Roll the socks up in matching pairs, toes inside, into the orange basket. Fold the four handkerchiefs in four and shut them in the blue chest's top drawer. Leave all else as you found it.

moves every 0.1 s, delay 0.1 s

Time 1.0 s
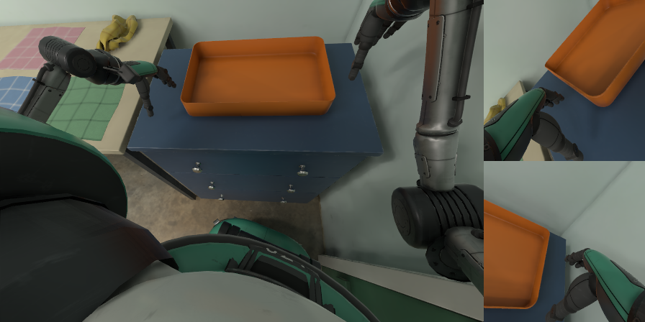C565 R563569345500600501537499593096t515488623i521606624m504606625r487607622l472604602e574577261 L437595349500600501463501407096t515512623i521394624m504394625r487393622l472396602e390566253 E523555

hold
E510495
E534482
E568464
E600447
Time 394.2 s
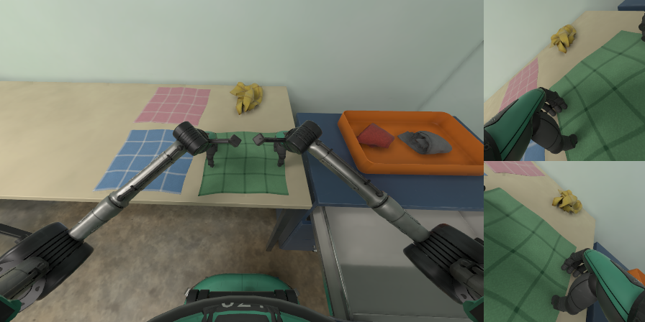C552 R536621351500600501500499600050t515516624i521580625m504581625r487579622l473581610e594586264 L479621351500600501500501400052t515486624i521419625m504418625r488421621l472419609e420588265 E500545

Rt501516497i500490499m500493499r500496500l500496500 Lt501487499i500507500m500504500r500504500l500503500
Rt499489501i500503500m500499500r500501500l500501500 L499504500t501478496i500513498m500507499l500504500
Rt499484503i500507501m500502501 Lt501479495i500514498m500508499r500504500l500504500
R500500500500500500500i500508501 L500500500500500500500t501487497i500511498m500508499r500506500l500506500
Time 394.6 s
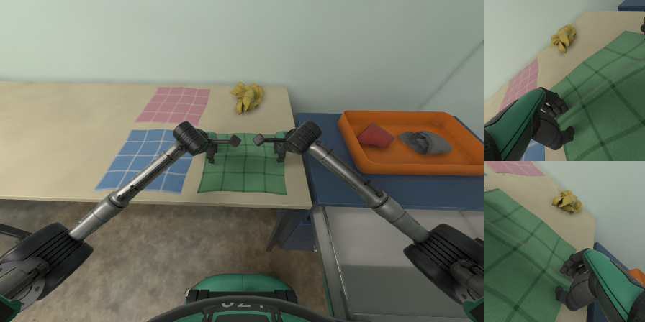C552 R536621351500600501500499600029t516530622i521572625m504575624r487575622l473577610e594586264 L479621351500600501500501400034t516473623i521425625m504423625r488425622l472422609e420588265 E500545

Rt500494501i500506501m500502501 Lt500494499i500508499m500507500r500507500l500507500
Rt500496501i500504501 Lt500496500i500506500m500506500r500506500l500506500
Rt500496501i500501500 Lt500496500i500505500m500505500r500506500l500505500
Rt500496500 Lt500495499i500505500m500505500r500505500l500505500
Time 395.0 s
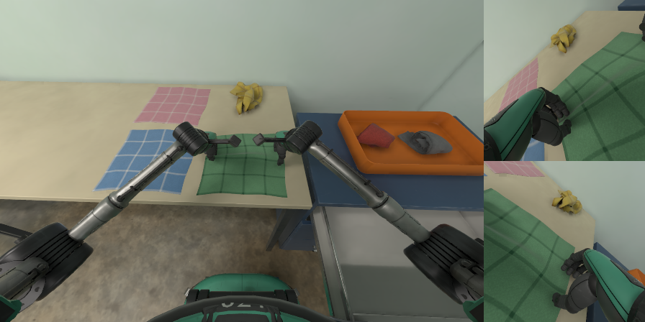C552 R536621351500600501500499600046t515517625i521580626m504577625r487578622l473580610e595586264 L479621351500600501500501400008t516459620i521438623m504433624r488433622l472431609e420588265 E500545

Ri500499499 Lt500498500m500504500r500505500l500505500
R500500500t500504500i500495500m500496500r500495500l500497500 L500498500t501490496i500508498m500506499r500505500l500505500
R500496499m500495500 L500495499t503477488i499515494m500509497r500504500l500504500
R500492498t500505500i500495500m500495500r500495500l500497500 L500491498t504473484i499518492m500510496r500503500l500504500
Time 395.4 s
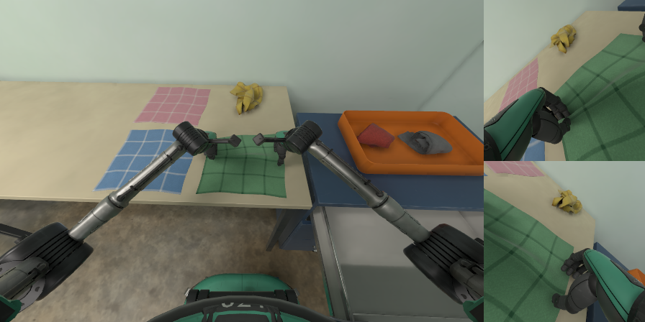C552 R536621351500600501500499600044t515517625i521577625m504575625r487575622l473578610e594586264 L479621351500600501500501400000t517455620i521442624m504440623r488439622l472437609e420588265 E500545

R500490498t500505500i500494500m500495500r500495500l500497500 L500490498t504473484i499519492r500503500
R500490498t500505500i500494500m500495500r500495500l500496500 L500490498t504472483i499520491m501508497r500503500l500503500
R500490498t500504500i500495500m500495500r500494500 L500490498i498521491m501509497r500503500
R500490499t500505500i500494500m500495500r500494500l500496500 L500490498t504472483i499522491l501502500
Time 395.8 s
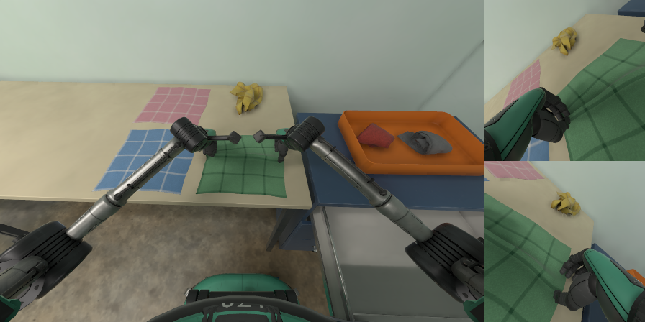C552 R536617350500600501500499600031t515524625i521570626m504569625r487569622l473574610e595586264 L479617350500600501500501400000t517453620i520441624m504442623r488443622l472441609e420588265 E500545

R500490499t500505500i500494500m500495500r500494500l500496500 L500490498i501523490m501509496r500502500l501502500
R499490498t500505500i500494500m500495500r500494500l500495500 L500491498t504472482i504524490m501509497r500502500l500502500
R500490498t500505500i500494500m500495500r500494500l500495500 L500491498l500502500
R500492499t500505500i500494500m500495500r500494500l500494500 L500492499t502472482i500525489r500502500l500502500
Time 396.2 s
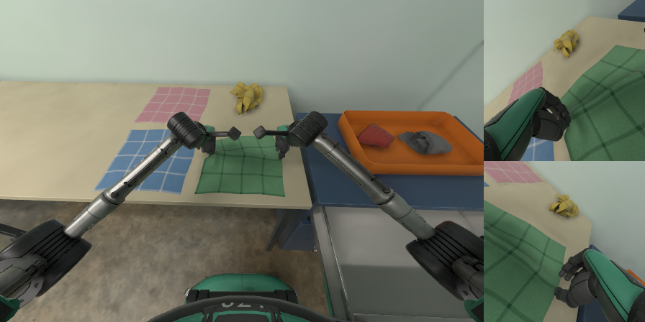C552 R536613349500600501500499600018t515529625i521562626m504562625r487561622l473568610e595585265 L479613349500600501500501400000t519452619i519440625m505447622r488446622l472444609e419587266 E500545

R500495499t500505500i500494500m500495500r500494500l500494500 L500495499i501526489m500506497
Rt499505500i500494500m500495500r500494500l500494500 Lm500506497
Rt499505500i500494500m500495500r500495500l500494500 Lt501472482m500505498r500501500l500501500
Rt500506500i500494500m500495500l500494500 Li500527488r500501500
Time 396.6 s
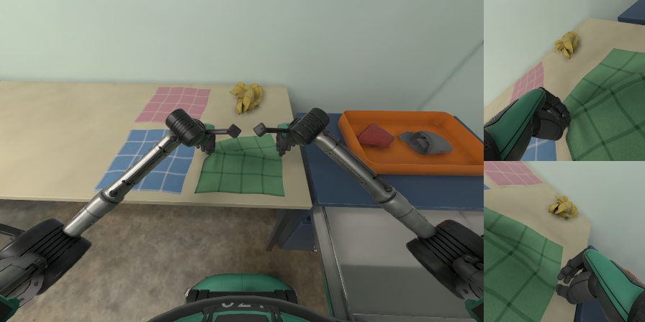C552 R536611349500600501500499600007t515535625i521556626m504557626r487554622l472562610e595585265 L479611349500600501500501400000t520451620i520440626m504450621r488447622l473445609e419587266 E500545

Rt500506500m500495500l500494500 Lt502471481l500501500
Rt501506498i500495498m500498499l500495500 Li500528488m501505498r500501500l500501500
Rt502522491i499489495m500494497 Lr500501500l500501500
Lr500501500l500501500
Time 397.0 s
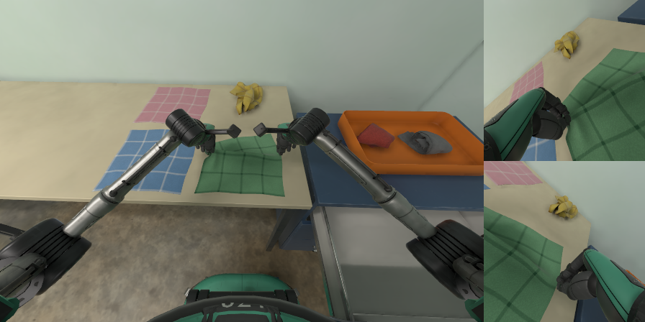C552 R536611349500600501500499600000t515540625i521549625m504551625r487551622l472554610e595585265 L479611349500600501500501400000t520451620i520440626m505451622r488448622l472447609e419587266 E500545

Rt502513495i499495497m500497499 Lt502470480i499528487r500501500l500501500
Rt502504499i499500500m500500501 Lm500506497r500501500l500501500
Rt501501499i500501500
Rt501503499 Li498529487r500501500
hold
Lt501469480l500501500
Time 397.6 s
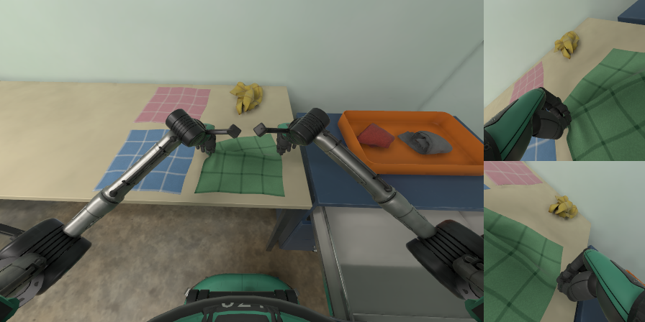C552 R536611349500600501500499600000t513540624i521548625m504550625r487551622l472553610e595585265 L479611349500600501500501400000t521451620i521440627m505453621r488450622l472448609e419587266 E500545

hold
Rt501504499i501501500
Li498530486
Rt501503499i500502500
Ri500502500
hold
hold
Rt501504499
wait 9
Rt501503498
hold
Rt500504498
hold
Rt501504499
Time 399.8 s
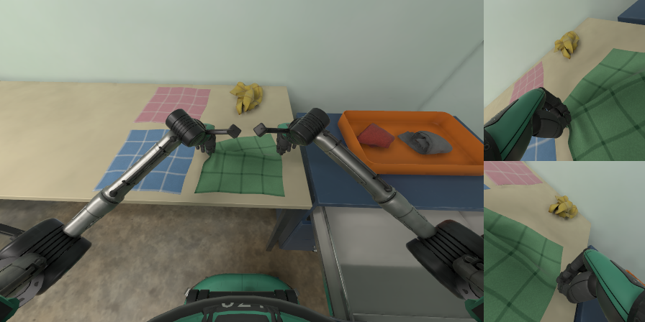C552 R536611349500600501500499600000t514539624i521548625m504550625r487551622l472553610e595585265 L479611349500600501500501400000t520450621i521440627m505454621r488450622l472449609e419587266 E500545

Rt501502500i501504501m500502500r500502500l500502500 L500503501
R499500500t501495500i501512502m500508500r500507500l500507500 L500507502
Rt500489500i502516501m500513500r500511500l500511500 L500510503
Rt500489500i500516501m500512500r500511500l500508500 L500510503
R499500501t500493501i500512500l501507500 L500510503499500500500
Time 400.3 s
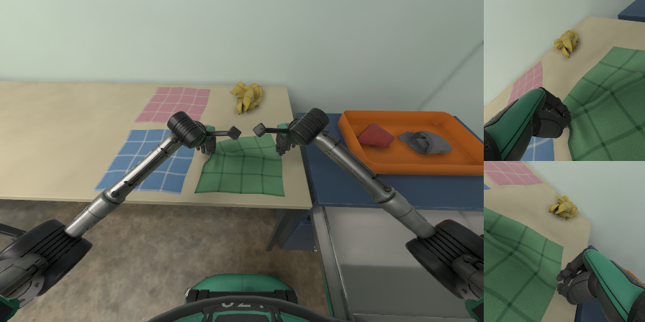C552 R536611349500600501500499600007t514535624i522557627m504557625r487558622l472559610e595585265 L479614350500600501500501400000t520450621i521440627m505454621r488450622l472449609e420587266 E500545

R499500501499500500500i499504499 L500510502
Rt501500500 L500510503
R500499500i499498499 L500510503
R499499500t501495500i500505500m500506500r500506500l500506500 L500507503t500478486i499523490m499498501r499496501l499496501
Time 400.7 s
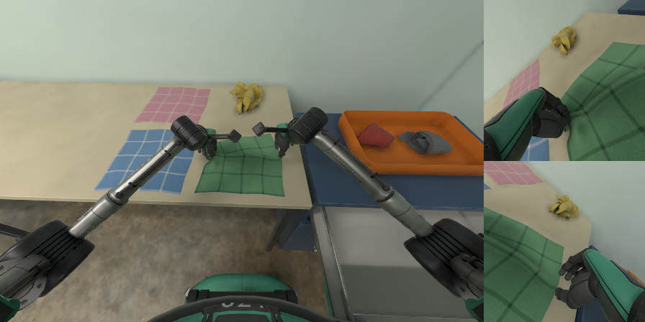C552 R536611349500600500500500600022t514528624i522566626m504564625r487564622l473566610e595585266 L479618351500600500500500400000t520450621i521440627m505454621r488450622l472449609e420588266 E500545

R499500500t501489500i499510499m500511500r500511500l500511500 L500503503t496505500i500503497m499484504r499484502l498483502
Rt501485500i500515499m500515500r500515500l500515500 Lt494532504i499483499m499472505r499473501l499473501
R500501500t500488500i500512500m500512500r500512500l500513499 L500500502t494539504i498478499m500470503r500473499l501473499
L500500503t497534502i499479499r501483498l502484498
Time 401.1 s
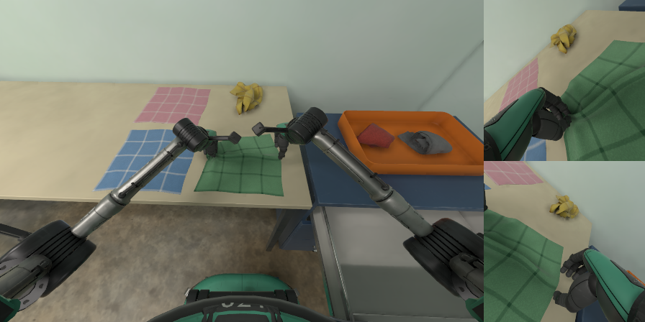C552 R536611349500600500500500600042t515519624i521575625m504575625r487575622l473577610e595585266 L479621352500600500500500400006t518458622i522437625m504438625r487435624l470432611e421588266 E500545

R499500500 L500500503t499515500i500492499m500490499l502493498
R499500500 L500499502t500504500
L500500502t500499500r500499500
R500501500 L500500502l500499500
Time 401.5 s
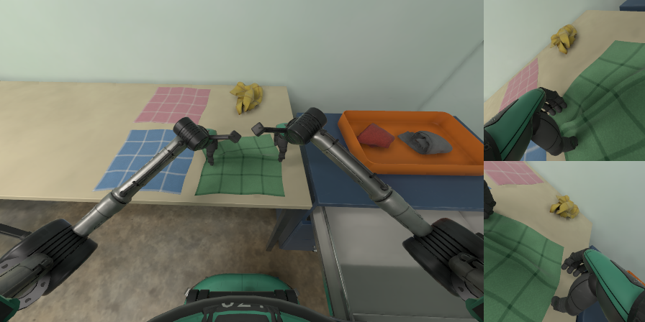C552 R535612349500600500500500600055t515512624i521582626m504582625r487582622l473585609e594585266 L479621353500600500500500400057t515490624i521417625m504418625r487418622l473416609e422588266 E500545

L500500503
R499501499 L500500503
L500500502
R499500500 L500500502
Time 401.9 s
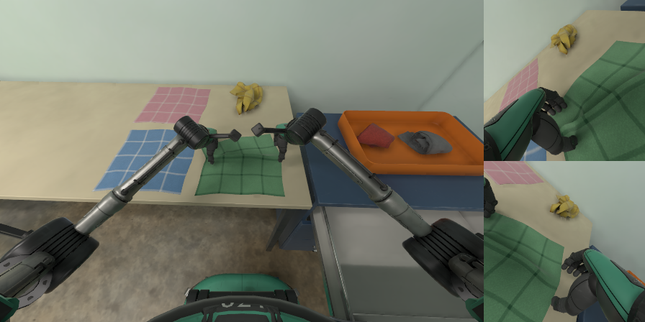C552 R535612349500600500500500600055t515512624i521582626m504582625r487582622l473585609e594585266 L479621354500600500500500400056t515489624i521418625m504418625r487417622l473415609e422588267 E500545

L500500503
R499500500 L500500503
L500500502
L500499502
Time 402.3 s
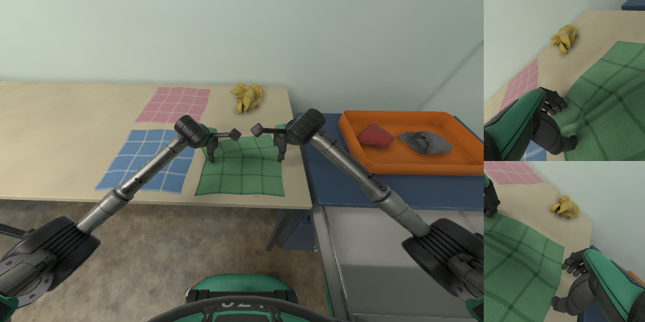C552 R535612349500600500500500600055t515512624i521582626m504582625r487582622l473585609e594585266 L479621355500600500500500400056t515489624i521418625m504418625r487417622l473415609e423587268 E500545

R500501500 L500499503
R499501500 L501500503
L501500502
R499500500 L499497499
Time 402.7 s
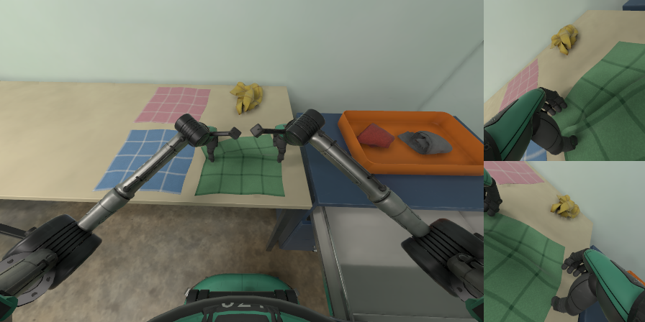C552 R535613349500600500500500600055t515512624i521582626m504582625r487582622l473585609e594585266 L479621357500600500500500400056t515489624i521418625m504418625r487417622l473415609e423587268 E500545

R499501500 L498492496
R499502499 L497489493
L497488493
R500501500 L497489493
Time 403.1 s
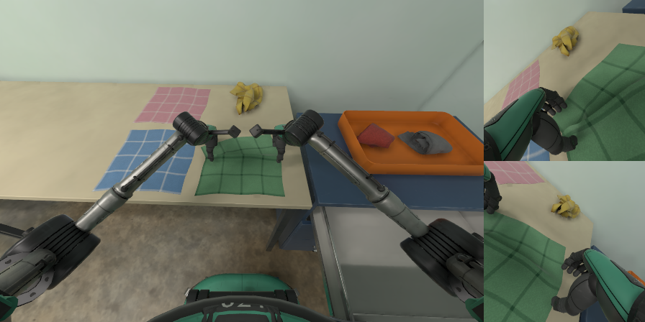C552 R534613350500600500500500600055t515512624i521582626m504582625r487582622l473585609e593585266 L478619356500600500500500400056t515489624i521418625m504418625r487417622l473415609e422587268 E500545

R499502500 L498489494
L499492495
L499496498
hold
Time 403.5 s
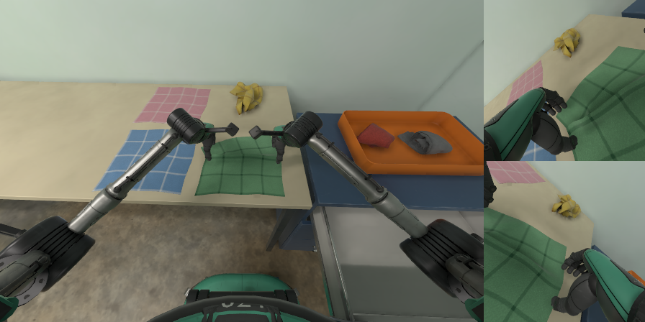C552 R534614349500600500500500600055t515512624i521582626m504582625r487582622l473585609e593586266 L477614353500600500500500400056t515489624i521418625m504418625r487417622l473415609e420587267 E500545

hold
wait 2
L501500500t500496500i500504500m500503500r500504500l500505500
L501502500t500490500i500510500m500509500r500510500l500511500
L500503500499501500500t500493500i500508500r500508500l500506500
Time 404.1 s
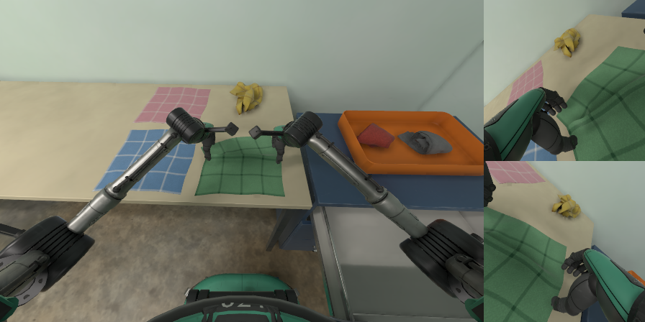C552 R534614349500600500500500600055t515512624i521582626m504582625r487582622l473585609e593586266 L477614353500600500500500400055t515488624i521418625m504418625r487417622l473415609e420587267 E500545

L500503500t501489499i500505500m500502500l500503500
L500502500t500501500i500501500m500501500r500502500l500503500
L501502500t500498500i500503500m500504500r500503500l500504500
L501502500500501500500t501488497i500507499
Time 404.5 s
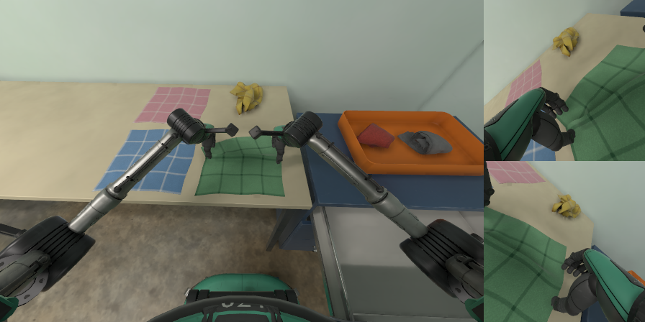C552 R534614349500600500500500600055t515512624i521582626m504582625r487582622l473585609e593586266 L477615353500600499499499400037t515478624i521427625m504425625r487426622l472424609e421587267 E500545

L501503500499501500500t500499500i500501500m500501500
L500503500499501500500t500496500i500502500m500501500
L500503500t501486497i499508499m500505499
L500505500t500499500i500500501m500501500e497499500
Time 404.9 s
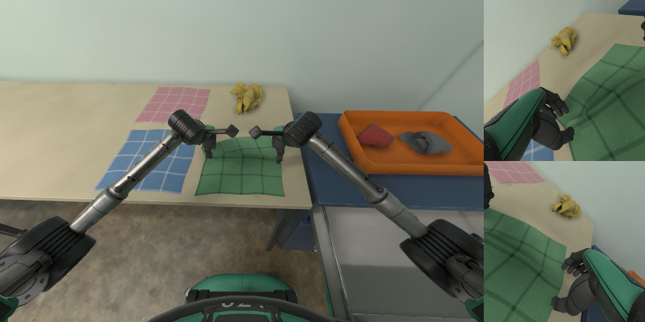C552 R534614349500600500500500600055t515512624i521582626m504582625r487582622l473585609e593586266 L478617353500600498498498400030t515474624i521430625m504428625r487429622l472427609e421587267 E500545

L500508499t499507502
L500506499m500498501
Li500498500
Lt500502500
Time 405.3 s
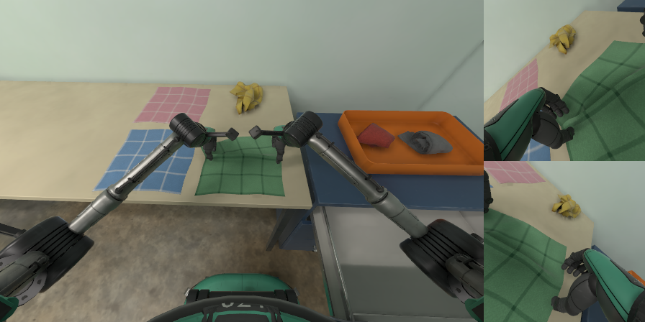C552 R534614349500600500500500600055t515512624i521582626m504582625r487582622l473585609e593586266 L478619353500600498498498400027t515473624i521431626m504430625r487429622l472427609e420587267 E500545

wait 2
L500500500
L500501500
L500501500
L500501500
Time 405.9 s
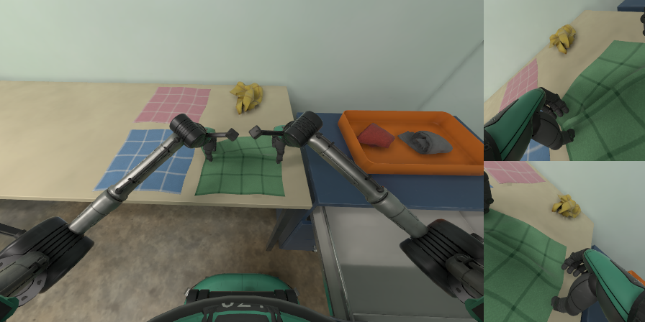C552 R534614349500600500500500600055t515512624i521582626m504582625r487582622l473585609e593586266 L478619353500600498498498400032t515477625i521430625m504429625r487429622l472427609e420587267 E500545

L500502500
hold
L500501500
L500501500
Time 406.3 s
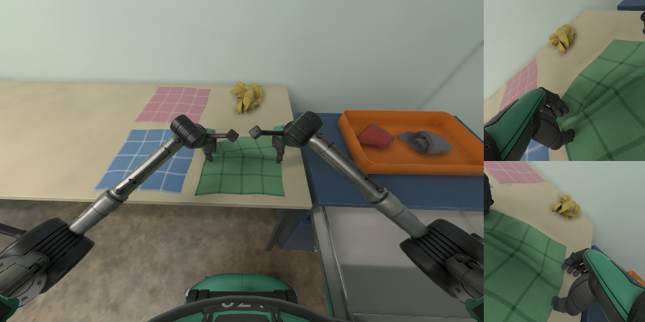C552 R534614349500600500500500600055t515512624i521582626m504582625r487582622l473585609e593586266 L478620353500600498498498400032t515477625i521430625m504429625r487429622l472427609e420587267 E500545

L500502499
L500502499
hold
L499501500
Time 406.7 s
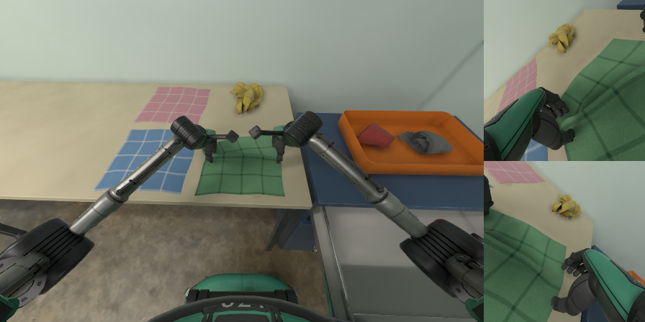C552 R534614349500600500500500600055t515512624i521582626m504582625r487582622l473585609e593586266 L478621353500600498498498400032t515477625i521430625m504429625r487429622l472427609e420587266 E500545

hold
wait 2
L500501501t500505500i500494500m500495500r500495500l500495500
L500501502t500511500i500487500m500487500r500490500l501492500
L501501503t500515500i500479499m500480499r500486500l500485500
